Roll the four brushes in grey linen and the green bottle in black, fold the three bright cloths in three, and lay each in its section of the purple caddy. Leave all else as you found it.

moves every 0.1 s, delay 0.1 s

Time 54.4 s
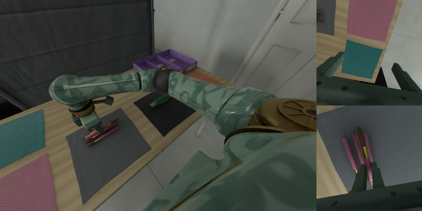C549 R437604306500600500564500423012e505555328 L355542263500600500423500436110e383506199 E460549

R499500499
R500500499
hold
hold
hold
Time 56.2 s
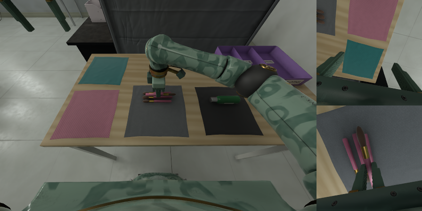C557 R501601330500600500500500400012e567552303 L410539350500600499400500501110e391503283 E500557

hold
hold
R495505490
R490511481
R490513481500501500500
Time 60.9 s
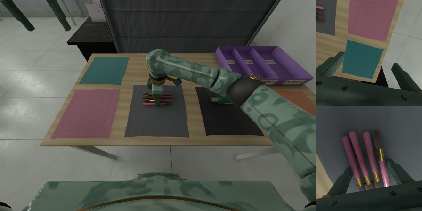C557 R500612332500600500499500400080e565560300 L411539350500600499400500501110e391503283 E500557

hold
hold
R500500499500500500492
hold
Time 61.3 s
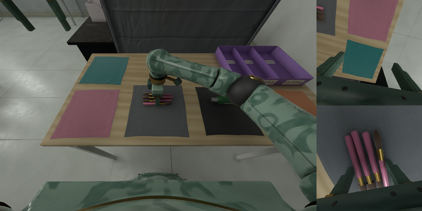C557 R500612332500600500499500400064e564560301 L411539350500600499400500501110e391503283 E500557

R500500499500500500491
hold
hold
hold
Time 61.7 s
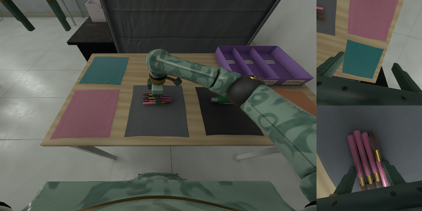C557 R500612332500600500499500400061e564560301 L411539350500600499400500501110e391503283 E500557

hold
R500501500500500500505
hold
R500502499
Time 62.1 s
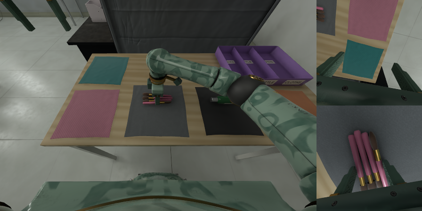C557 R500612332500600500499500400060e564559301 L411539350500600499400500501110e391503283 E500557

hold
hold
hold
hold
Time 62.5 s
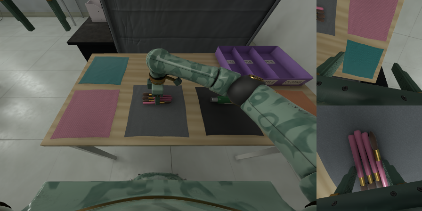C557 R500612332500600500499500400060e565559301 L411539350500600499400500501110e391503283 E500557

hold
hold
hold
hold
hold
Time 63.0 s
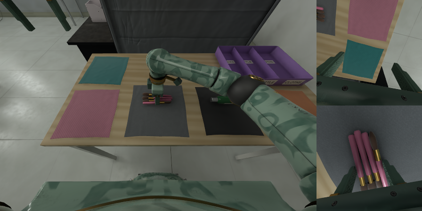C557 R500612332500600500499500400060e565559301 L411539350500600499400500501110e391503283 E500557

hold
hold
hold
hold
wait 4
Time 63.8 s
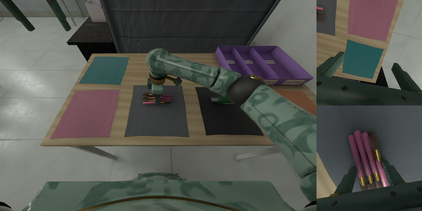C557 R500612332500600500499500400060e565559301 L411539350500600499400500501110e391503283 E500557

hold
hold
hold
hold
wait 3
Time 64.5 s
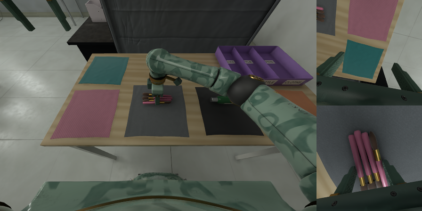C557 R500612332500600500499500400060e565559301 L411539350500600499400500501110e391503283 E500557

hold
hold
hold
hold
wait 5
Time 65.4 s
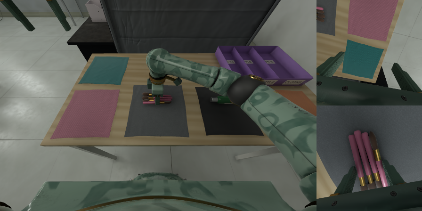C557 R500612332500600500499500400060e565559301 L411539350500600499400500501110e391503283 E500557

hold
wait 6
R501503499500500500510
R501503499500500500508
hold
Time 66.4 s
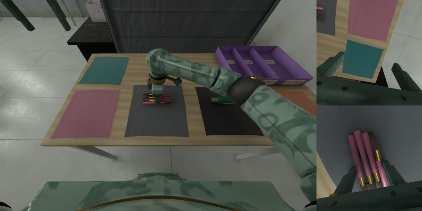C557 R500612332500600500499500400068e565560300 L411539350500600499400500501110e391503283 E500557

R500499500
R500491499
R500479499
R500477499
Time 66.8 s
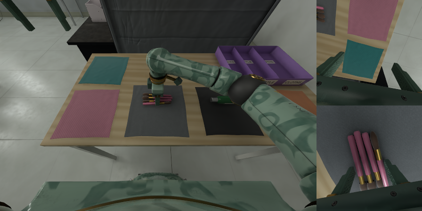C557 R500608332500600500499500400068e565557301 L411539350500600499400500501110e391503283 E500557

hold
R500497500
hold
hold
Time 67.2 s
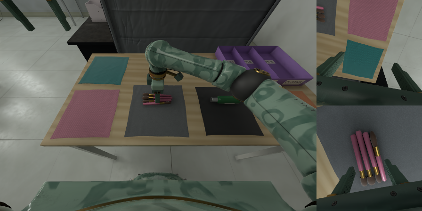C557 R500605332500600500499500400068e565555302 L411539350500600499400500501110e391503283 E500557

R507499504500500500496 L510510500500507500494
R513499510500500500492 L520520501500515500488
R515499513 L525525501500517500500
R514499512500500500496 L524524501500517500482
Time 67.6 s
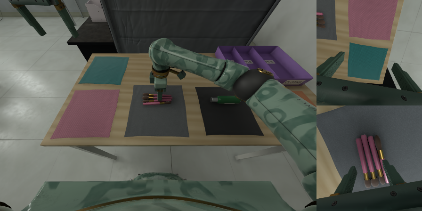C557 R504605335500600500499500400060e567555302 L417546350500600499402500518110e391507285 E500557

R514498511 L524524500500517500500
R515498512500500499496 L524524501500517500475
R515499512 L524524501500517500500
R514499512500500500496 L524524501501518499494
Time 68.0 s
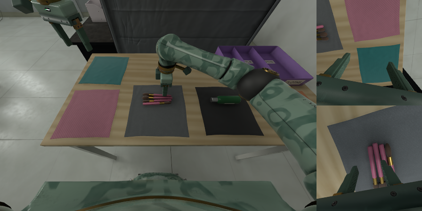C557 R511604341501600500499500400052e570554302 L428557351499600499410500543085e393513289 E500557

R514499512 L524524501501517499500
R514498512501500500496 L524523501500517500494
R514498512 L524523501500517500500
R514499512500500500496 L523524501500517500494
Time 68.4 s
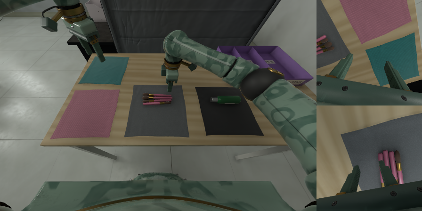C557 R516604345500600500499500400044e572554301 L437566351500600499422500563073e395518292 E500557

R514499511 L523524501500517500500
R515499511500500500496 L523524501501517500494
R515498512 L524524501501517499500
R513498511 L524524501500517500493
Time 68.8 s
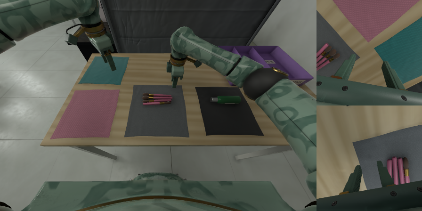C557 R522604351500600499499499400036e574554301 L447577352500600500441500581061e400525296 E500557

R508499506 L524524501500517500500
L524524500500517500494
L524524500501517500500
L524523501501517499494
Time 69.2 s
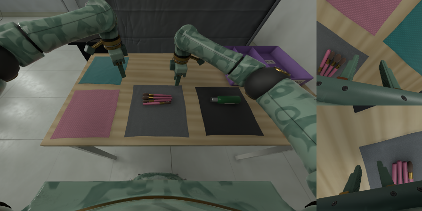C557 R525603353500600500499500400036e574553301 L457588352499600499464500593048e407532300 E500557

L523524501500517500500
L523524501500517500494
L524524501501517500500
R500499500 L522522500501516500500
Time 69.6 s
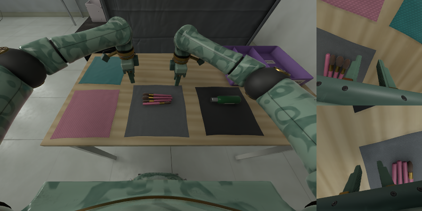C557 R525603353500600500499500400036e574553301 L469600353500600500493500600036e417542303 E500557

L513513500501509500500
L504504500500503500500
hold
L500499499
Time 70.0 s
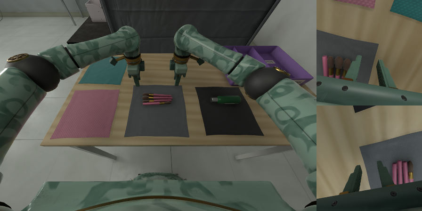C557 R525603353500600500499500400036e574553301 L473604353499600500501500600036e421545303 E500557

hold
hold
hold
L500498499
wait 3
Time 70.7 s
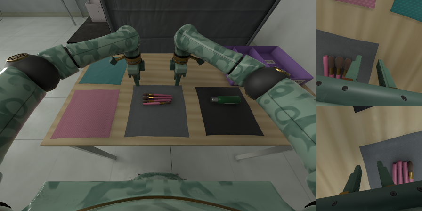C557 R525603353500600500499500400036e574553301 L473603353500600500501500600036e420544303 E500557

R500515498500501500500 L501515500501500499500
R501528497 L501528500
R501523498 L501524500
R500510499 L501511500
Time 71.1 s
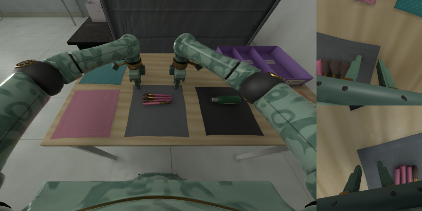C557 R526612352500600499499499400036e574558300 L473612353500600500501500600036e421549302 E500557

R500505498501500500500 L500505499
R500504499 L500504499
R500502500 L500503500
hold
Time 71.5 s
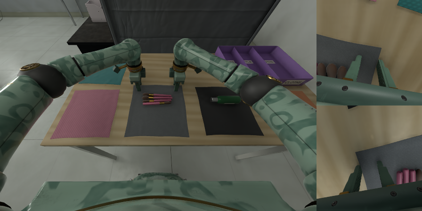C557 R526614352500600500499500400036e574559299 L473613353500600500501500600036e421551302 E500557

hold
R500500500
hold
R500500500
R500501499500500500494 L500502500500500500493
R500501498 L500502498
R500500497500500500490 L500502497500500500492
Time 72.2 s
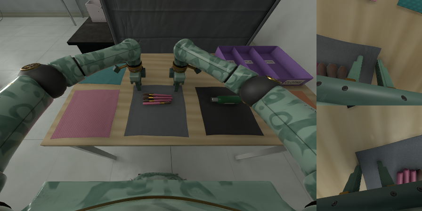C557 R525614352500600500499500400030e574559300 L473613353500600500501500600029e422551303 E500557

R500500497500500500493 L500502496
R500500496500500500490 L500502496500500500495
R500500496 L500502495
R500500496500500500495 L499502495500500500494
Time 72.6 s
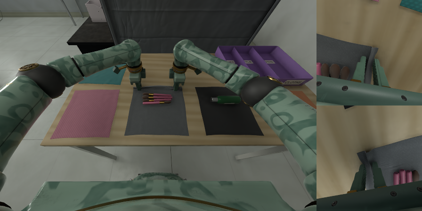C557 R525614351500600500499500400016e575559299 L473613352501600500501500600017e421551302 E500557

R500500496 L499502495
R500500496500500500494 L499502496500499500494
R500500496500500500494 L500502495500499500494
R501500496 L500502495
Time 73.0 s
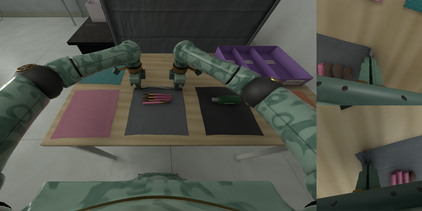C557 R525614349500600501499501400002e577560299 L473613350501600501501499600003e419551302 E500557

hold
L499502498
hold
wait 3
R500494499502500500500 L499496498502500501500
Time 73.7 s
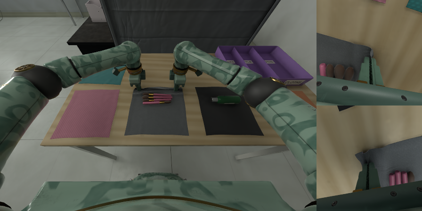C557 R525614349500600501499501400002e577560298 L473613349501600501501499600003e418551302 E500557

R500489498505500500500 L499490498505500501500
R500486497507500500500 L499486497507500500500
R500486495507500500500 L500486495507500500500
R500486494510501500500 L500487493509500500500
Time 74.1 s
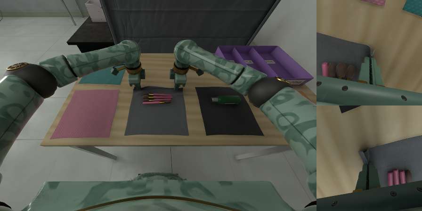C557 R525610348500600507499507400002e580559298 L473610349500600507501493600003e415549301 E500557

R500486492512501500500 L500487491512500500500
R501487489513500500500 L500487489513500500500
R501489488513500500500 L500489488513500500500
R500493488513500500500 L500493488513500500500
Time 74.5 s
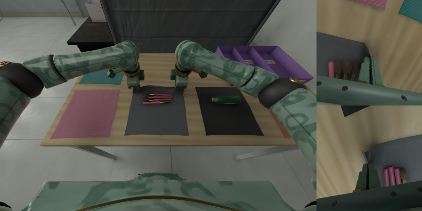C557 R525604344500597526498526403002e589558295 L473604344501596526501474596003e407547298 E500557

R500495488513500499500 L500496488513500500500
R501496488513500499500e509508492 L500497487513500500500
R501497488512500500500 L501497487512500500500
R500499492507500500500 L501498492507500500500
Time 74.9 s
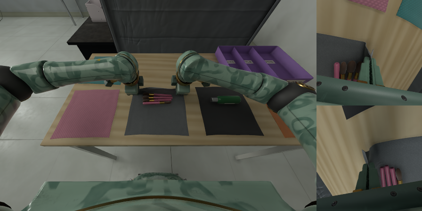C557 R525602339501590545499545410002e593561292 L473602339501589545500455589003e402548296 E500557

hold
R500500500
hold
L500499499
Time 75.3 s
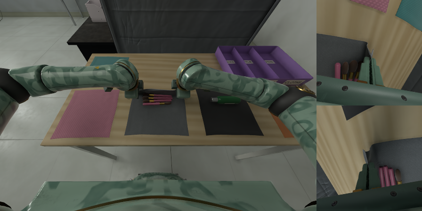C557 R525602337501588548499548412002e594561291 L473602338501588548500452588003e402548296 E500557

hold
hold
hold
R500500493504501500500 L500500493504500500500
R500501487507501500500 L500501487507500500500
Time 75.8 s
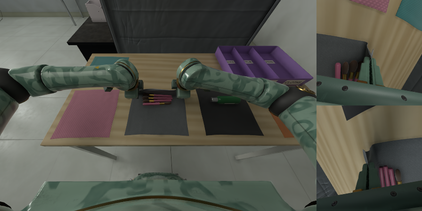C557 R525602337501588548499548412002e594561291 L473602338501588548500452588003e402548296 E500557

R500501485508500500500 L500502484508500500500e497503498
R500502486508500500500 L500502486508500500500
R500503487507500500500 L501503487507500500500
R500504487507500500500 L501504487507500500500
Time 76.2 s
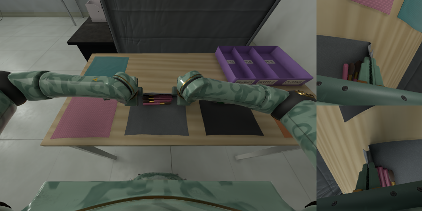C557 R525603331501581558499558419002e596565288 L473603331501581559500441581003e400550294 E500557

R501505488507500499500 L500504488507500501500
R501505489506500499500 L500505489506500501500
R500505490506501500500 L500505490506500500500
R500505490506501500500 L500505490506500500500
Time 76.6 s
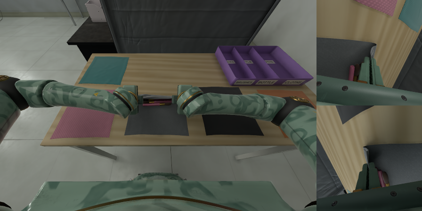C557 R525605326501575566499566425002e596569286 L473605326501575566500434575003e401555293 E500557

R500504491506500500500 L500504490505500500500
R500504492505500500500 L501503492505500500500
L500502495
R500500498 L500501498
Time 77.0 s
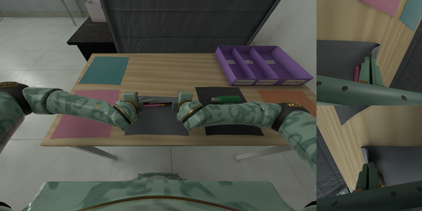C557 R525607322501570572499572430002e596572284 L473607323501570572500428570003e401558292 E500557

hold
hold
hold
R500502497 L500501496
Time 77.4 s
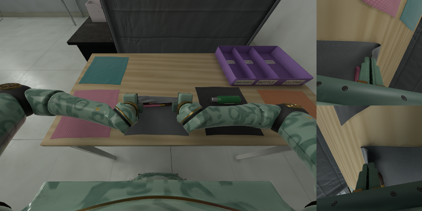C557 R525607322501570572499572430002e596572284 L473607323501570572500428570003e401558292 E500557

R500503494 L500502493
R500503492 L500503491
R500502493501500500509 L500503492500500500508
R500501496 L500502495
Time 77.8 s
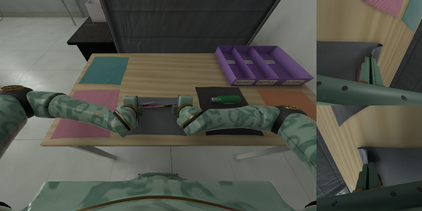C557 R525608320501569572499572431006e596574283 L473608320501569572500428569011e402560292 E500557

hold
R500500499
R500500499499500500511 L500499499500500500511
hold
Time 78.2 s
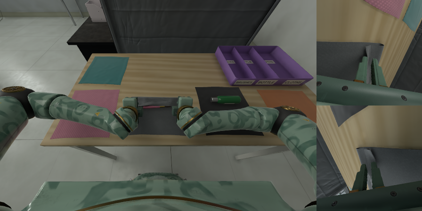C557 R525608319501570572499572430022e596574282 L473608319501570572500428570022e402561291 E500557

R500498498 L500498498
R500493494498500500500 L500494495498500500500
R500488491496500500504 L500488491496500500504
R500485489495500500500 L500485489495500500500e501489504
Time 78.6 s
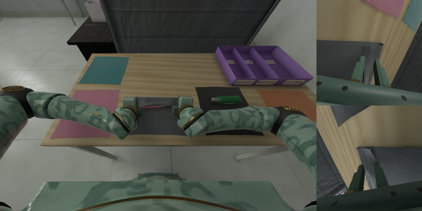C557 R525607317501571570499570429026e596574282 L473607318501571570500430571026e402560292 E500557

R500485489495500500500 L500485489495500500500
R500491494 L500491494
R500497498 L500497498
hold
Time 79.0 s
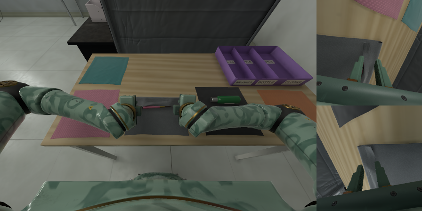C557 R525602314501575566499566425026e595573284 L473602314501575566500434575026e402557293 E500557

hold
R496497503496505504503 L495500500495501497511
R492495506492511508507 L490500501490502494521
R489494507491514509500 L488499501488503492500
